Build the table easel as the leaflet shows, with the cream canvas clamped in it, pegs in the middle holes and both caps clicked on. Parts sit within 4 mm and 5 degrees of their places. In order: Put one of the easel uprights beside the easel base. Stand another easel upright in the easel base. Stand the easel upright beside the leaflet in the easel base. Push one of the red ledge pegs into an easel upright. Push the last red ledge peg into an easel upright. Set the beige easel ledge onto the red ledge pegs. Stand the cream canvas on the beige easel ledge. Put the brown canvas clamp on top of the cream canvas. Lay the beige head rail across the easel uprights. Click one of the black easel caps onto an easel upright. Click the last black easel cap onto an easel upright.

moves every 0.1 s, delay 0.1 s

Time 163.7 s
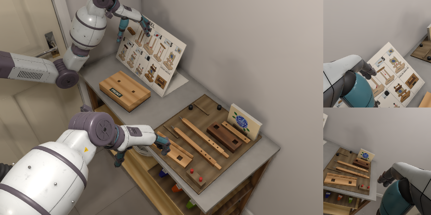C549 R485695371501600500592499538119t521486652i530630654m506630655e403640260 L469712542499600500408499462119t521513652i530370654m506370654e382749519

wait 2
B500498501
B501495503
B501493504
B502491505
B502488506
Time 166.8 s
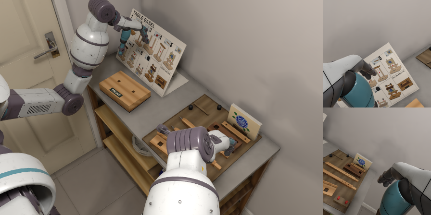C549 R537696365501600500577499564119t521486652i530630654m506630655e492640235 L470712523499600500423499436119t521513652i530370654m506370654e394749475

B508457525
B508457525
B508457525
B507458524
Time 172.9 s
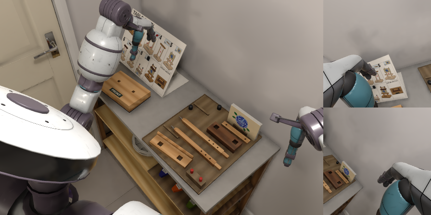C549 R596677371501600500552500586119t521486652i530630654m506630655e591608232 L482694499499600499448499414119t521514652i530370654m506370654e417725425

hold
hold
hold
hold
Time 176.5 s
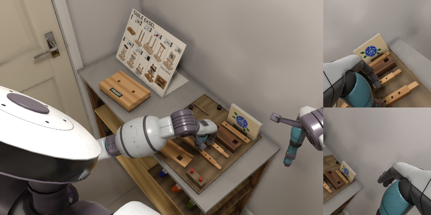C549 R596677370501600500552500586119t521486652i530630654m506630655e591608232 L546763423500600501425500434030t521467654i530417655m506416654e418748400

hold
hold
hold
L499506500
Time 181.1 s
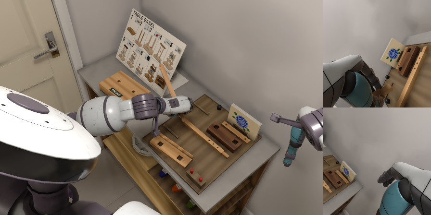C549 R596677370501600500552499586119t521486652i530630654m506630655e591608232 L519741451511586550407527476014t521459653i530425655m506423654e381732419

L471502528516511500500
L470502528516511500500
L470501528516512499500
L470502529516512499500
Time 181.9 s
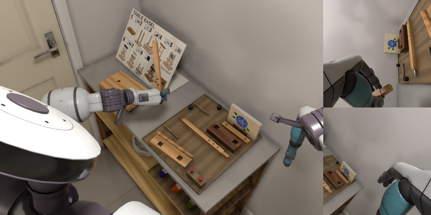C549 R596677370501600500552499586119t521486652i530630654m506630655e591608232 L496741476533556576406528520014t521459653i530425655m506423654e344713419

L470503530516512500500
L470502531516512500500
L471502531516511500500
L471503531516511499500
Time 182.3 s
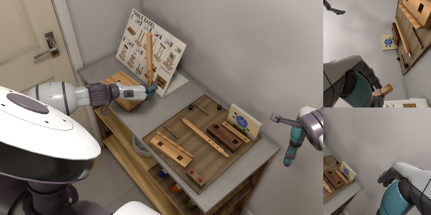C549 R596677370501600500552499586119t521486652i530630654m506630655e591608232 L485741488546539580411522541014t521459653i530425655m506423654e333704418

L471501532517511499500
L471502531517512500500
L472502531516511500500
L474502530515510500500
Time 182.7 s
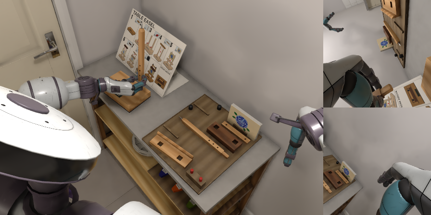C549 R596677370501600500552499586119t521486652i530630654m506630655e591608232 L474741500560520578420510559014t521459653i530425655m506423654e328701416

L477505525513509500500
L484507518509506500500
L490510511505503500500
L496509504
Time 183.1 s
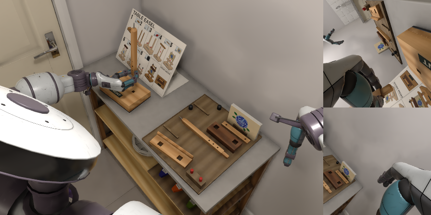C549 R596677370501600500552499586119t521486652i530630654m506630655e591608232 L466743509569508572427501569014t521459653i530425655m506423654e329701417

L499506501501500500500m500507497
L501503500
hold
L500500500
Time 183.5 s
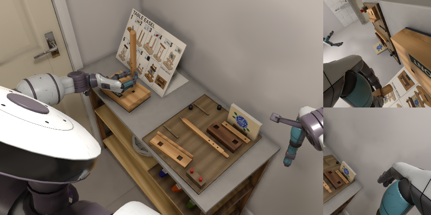C549 R596677370501600500552499586119t521486652i530630654m506630655e591608232 L465745510569507572428500569014t521459653i529425655m506424654e330703417

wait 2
L500500500
L500501500
L499503499501500499500
L499504498
L498505498501500499500
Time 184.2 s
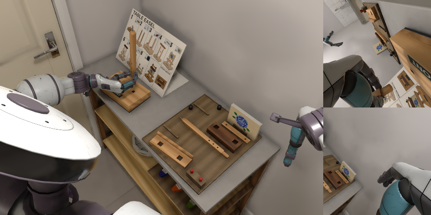C549 R596677370501600500552499586119t521486652i530630654m506630655e591608232 L465746510569506572428500569014t521459653i529425655m506424654e330703416

L498504498502499499500
L499506498
L500505499
L500505500
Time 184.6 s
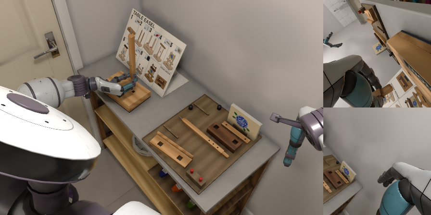C549 R596677370501600500552499586119t521486652i530630654m506630655e591608232 L464748509569504573427499569014t521459653i529425655m506424654e330706415

L500506500
L500506500
L500505500
L499506499
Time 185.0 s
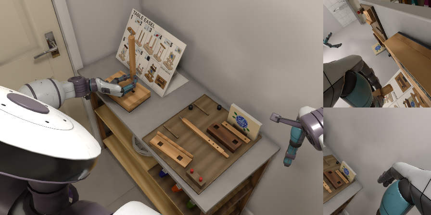C549 R596677370501600500552499586119t521486652i530630654m506630655e591608232 L464750509569504573427499569014t521459653i529425655m506424654e331707415

L499506499
L500506500
L500506500
L500505500
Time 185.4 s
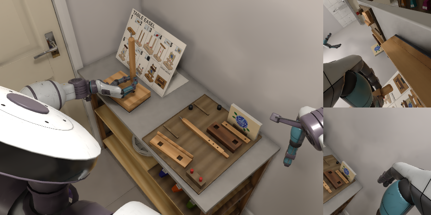C549 R596677370501600500552499586119t521486652i530630654m506630655e591608232 L464753509569504573427499569014t521459653i529425655m506424654e332708414

L500505500
L500505499
L499506499
L499504500
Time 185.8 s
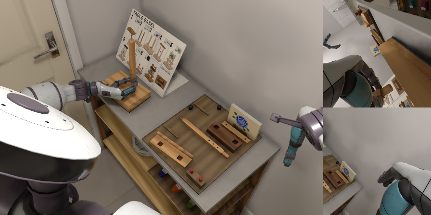C549 R596677370501600500552499586119t521486652i530630654m506630655e591608232 L464755508569504573427499569014t521459653i529425655m506424654e332710414

L500503500
L500502500
hold
hold
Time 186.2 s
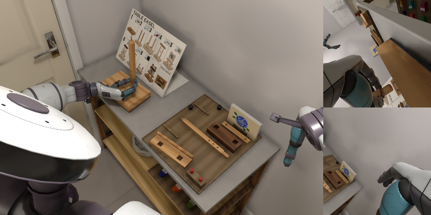C549 R596677370501600500552499586119t521486652i530630654m506630655e591608232 L464756509569504573427499569014t521459653i529425655m506424654e333711413

hold
Lt501490498i500508498m500503499
Lt501500500i500501500m500501500
Lt500501500i500499500m500499500
hold
Lt500500499i500499500m500498500
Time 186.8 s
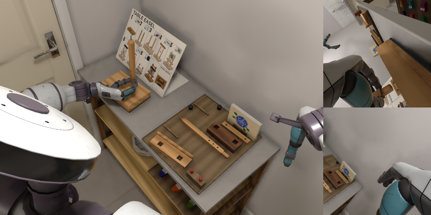C549 R596677370501600500552499586119t521486652i530630654m506630655e591608232 L464757508569504573427499569017t522461654i530424655m505423654e333711413

Li500499500
Lt499505500i500495500m500495500
Lt499507500i500493499m500494500
hold
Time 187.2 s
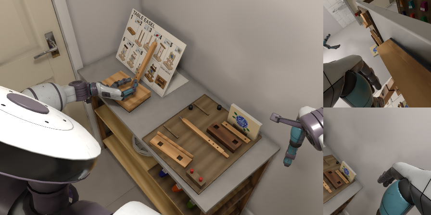C549 R596677370501600500552499586119t521486652i530630654m506630655e591608232 L464756508569504573427499569020t522462653i530421655m505421654e333710413

Lt500503500i500497500m500498500
hold
hold
Li500501500
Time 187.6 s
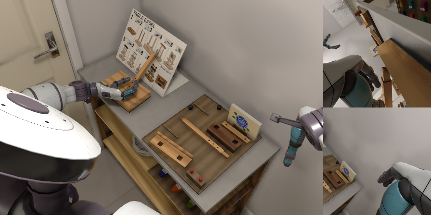C549 R596677370501600500552499586119t521486652i530630654m506630655e591608232 L464756508569504573427499569032t521468653i530416655m505416654e333710413

hold
hold
L497500496
L493500492
L487499485
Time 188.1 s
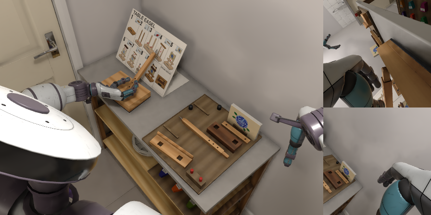C549 R596677370501600500552500586119t521486652i530630654m506630655e591608232 L463756508568504573427499569031t521468653i530416655m505416654e332710413

L485498481499500500500
L489498480496498500500
L498499481492497499500t500499500i500501500
L510499484489494499500
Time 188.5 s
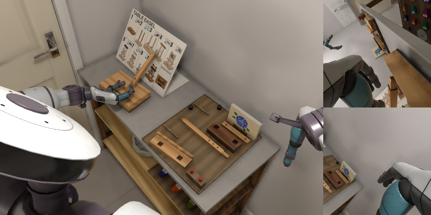C549 R596677370501600500552499586119t521486652i530630654m506630655e591608232 L458756500567507574426502567031t521468653i530416655m505416654e325708409

L519499487486492500500
L524499487483491500500
L525499488482491500500
L525500488483491500500
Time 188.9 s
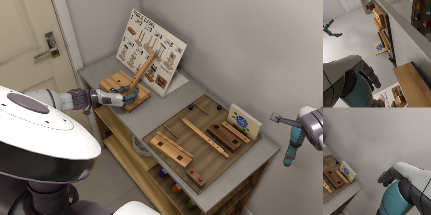C549 R596677370501600500552500586119t521486652i530630654m506630655e591608232 L467757495557525578418517554030t521467653i530417655m505416654e325708408

L525499489483491500500
L525500489483491500500
L526498490483491500500
L526500489482491500500
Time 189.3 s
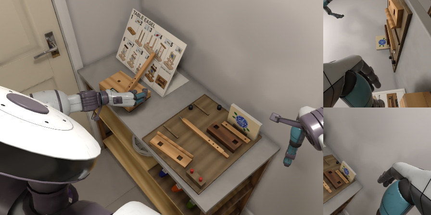C549 R596677370501600500552500586119t521486652i530630654m506630655e591608232 L475757491548542577412526540030t521467653i530417655m505416654e328709410

L525499489482491500500
L524500489482492500500
L524501489483492500500
L525501489483491500500
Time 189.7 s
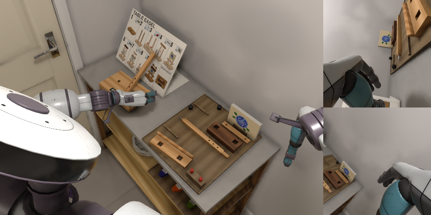C549 R596677370501600500552500586119t521486652i530630654m506630655e591608232 L486758486537562569408535518030t521467653i530417655m505416654e337712416

L525501488482491500500
L525500489482491500500
L525500490483491500500
L525502490483491500500
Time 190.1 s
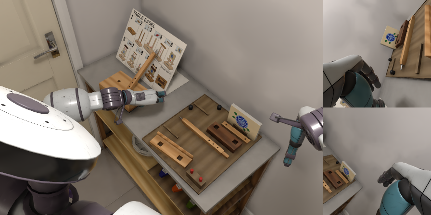C549 R596677370501600500552500586119t521486652i530630654m506630655e591608232 L495759481530576557407537500030t521467653i530417655m505416654e344716418

L524501491483491500500
L524501491483491500500
L524501490483491501500
L524501491483491501500
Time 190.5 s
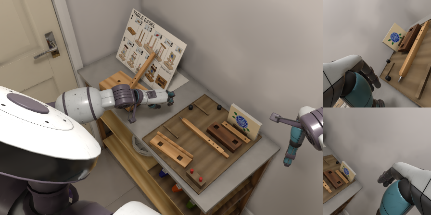C549 R596677370501600500552500586119t521486652i530630654m506630655e591608232 L504760476523588541408534479030t521467653i530417655m505416654e356722420

L525501491483491500500
L524502490482491500500
L524502490482491500500
L524501491483491500500
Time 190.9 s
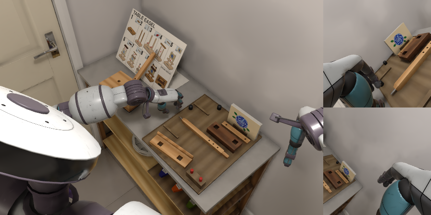C549 R596677370501600500552500586119t521486652i530630654m506630655e591608232 L514761472519596520412526460030t521467653i530417655m505416654e369726421

L524503491483491500500
L524502491483491500500
L524503491483491501500
L522503491484492501500
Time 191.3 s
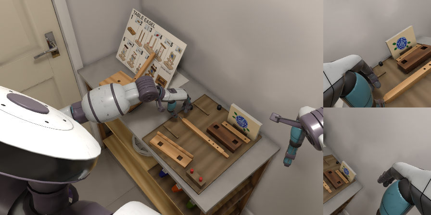C549 R596677370501600500552500586119t521486652i530630654m506630655e591608232 L525763466517598496419511442030t521467653i530417655m505416654e385731421

L521502492485492500500
L516501494489494500500
L511501496492496500500
L505501498496498500500
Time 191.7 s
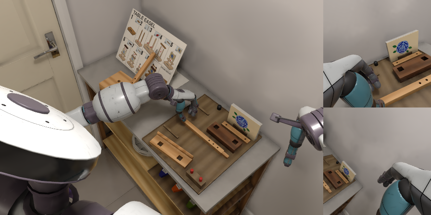C549 R596677370501600500552499586119t521486652i530630654m506630655e591608232 L532763463518596480424500435030t521467653i530417655m505416654e395732421

hold
hold
hold
L500506500
L500513500
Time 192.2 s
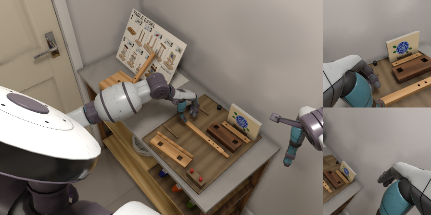C549 R596677370501600500552499586119t521486652i530630654m506630655e591608232 L532763462518596479425500434030t521467653i530417655m505416654e395732421

L500520500
L500523500500499500500
L500521500
L500517500
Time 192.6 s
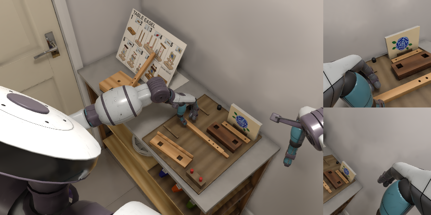C549 R596677370501600500552499586119t521486652i530630654m506630655e591608232 L532770462518596479425500434030t521467653i530417655m505416654e395734419

L500511501
L500508500
hold
hold
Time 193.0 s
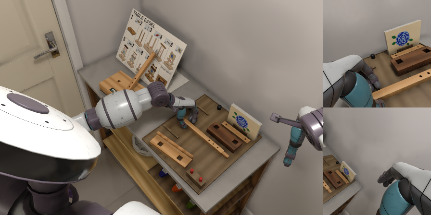C549 R596677370501600500552499586119t521486652i530630654m506630655e591608232 L532776463518596479425500434030t521467653i530417655m505416654e395736417

Lt500499500i500502500m500502500
Lt500495500i500506500m500505500
hold
Lt500496500i500506500m500505500
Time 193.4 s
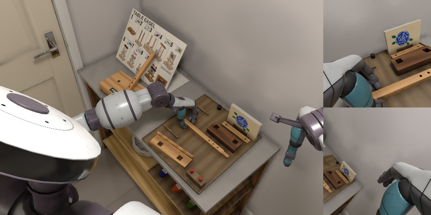C549 R596677370501600500552499586119t521486652i530630654m506630655e591608232 L532776462518596480425500434022t521464653i530422655m505420654e395736417

Lt500496500i500506500m500505500
Lt500496500i500506500m500505500
Lt500501500i500500499m500505500
Lt500498500i500504499m501500500
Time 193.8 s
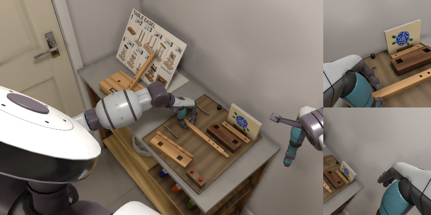C549 R596677370501600500552499586119t521486652i530630654m506630655e591608232 L532776463518596480425500434017t521462654i530425656m505424655e395736417

Lt501490498i500508498m501502499
Lt502481495i500513497m500504498
Lt502476492i500516494m500506497
hold
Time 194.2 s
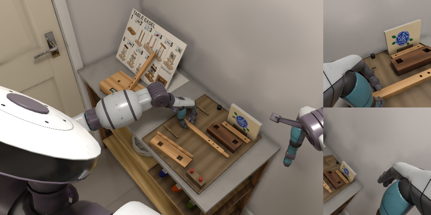C549 R596677370501600500552499586119t521486652i530630654m506630655e591608232 L532776462518596480425500434015t522461654i530426655m506426654e395736417

Li499517494m500507497
hold
hold
L500497500
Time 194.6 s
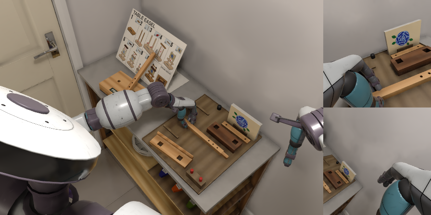C549 R596677370501600500552499586119t521486652i530630654m506630655e591608232 L532776462518596480425500434014t521461653i530427655m505426654e395736417

L500492500
L500482500
L499473500e498490510
L496462500502501500500
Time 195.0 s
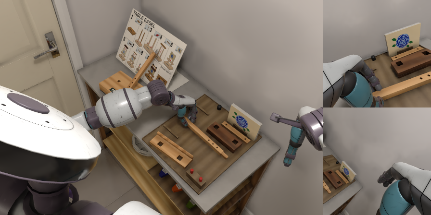C549 R596677370501600500552499586119t521486652i530630654m506630655e591608232 L532771462518596480425500433014t521461653i530427655m505426654e395735418

L491455499503503500500
L485450498504504500500
L479449498506505500500
L475447498508506500500
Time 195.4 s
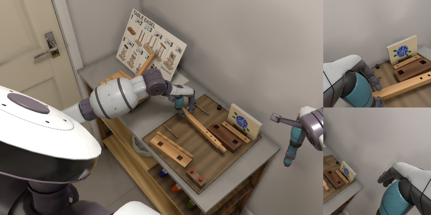C549 R596677370501600500552500586119t521486652i530630654m506630655e591608232 L528753462518597484423503436014t521461653i530427655m505426654e392730423

L473447498508507500500
L473447497508507500500
L473448497507508500500
L474448497507507500500e476473514
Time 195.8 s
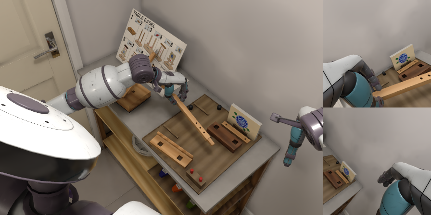C549 R596677370501600500552499586119t521486652i530630654m506630655e591608232 L517732462517598495418512444014t521461653i530427655m505426654e382722428

L473449498508507500500
L473453501509508500500
L471462504510509500500
L471474510512510500500
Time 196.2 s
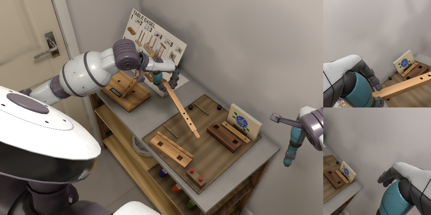C549 R596677370501600500552499586119t521486652i530630654m506630655e591608232 L507712462517598506412518455014t521461653i530427655m505426654e372712433

L470486515513510500500
L469495519514511500500
L468499521515512500500
L469501522516512500500
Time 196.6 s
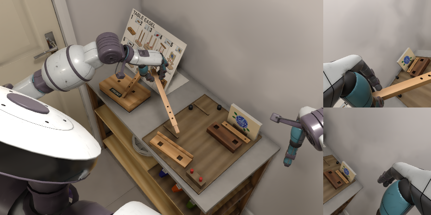C549 R596677370501600500552499586119t521486652i530630654m506630655e591608232 L494706469519596522407525473014t521461653i530427655m505426654e358705432

L469501522516512500500t504477493m501506498
L469501522516512499500
L468502521516512499500
L468502522516511500500
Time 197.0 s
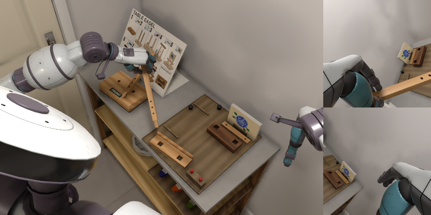C549 R596677370501600500552499586119t521486652i530630654m506630655e591608232 L482707479525588540405529496014t521461653i530427655m506426654e342699427

L468501522516511500500
L469502522516512500500
L469503522516512500500
L469503523516512500500
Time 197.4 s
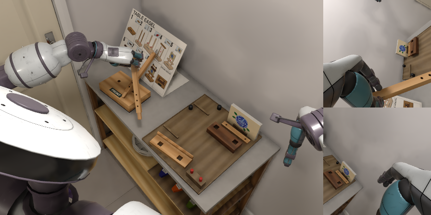C549 R596677370501600500552499586119t521486652i530630654m506630655e591608232 L469707489533577554406528518014t521461653i530427655m506426654e327690421

L469502523516512499500
L469501525516512499500
L470502527516512500500
L474502532517512500500e499512494
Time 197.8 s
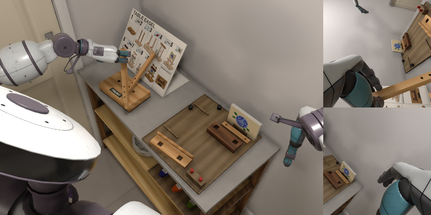C549 R596677370501600500552499586119t521486652i530630654m506630655e591608232 L457707499544563564411522540014t521461653i530427655m506426654e318684415

L479502537517512500500
L484502543517512500500
L487501547516511500500
L489503546515510500500
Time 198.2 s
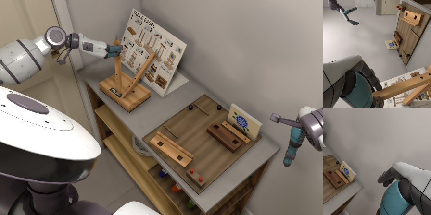C549 R596677370501600500552499586119t521486652i530630654m506630655e591608232 L449707514556547568420511558014t521461653i530427655m506426654e321693414

L490504540514509500500e530519514
L493507528510506500500
L496508516506503501500
L499510506
